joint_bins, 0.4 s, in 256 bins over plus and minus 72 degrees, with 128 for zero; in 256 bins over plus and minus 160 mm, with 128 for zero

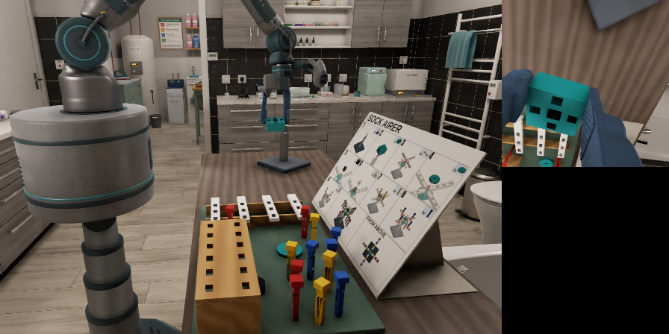R joints 9 41 101 -12 39 118, 581 -122 209, -2 -13 -99, 89 -45 5, 57. Torso joints 337. Base. Camera -20 -1060 413, 43 85 -31, 89 -46 -1

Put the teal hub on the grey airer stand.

110 135 112 121 136 114 135 128 128 128 128
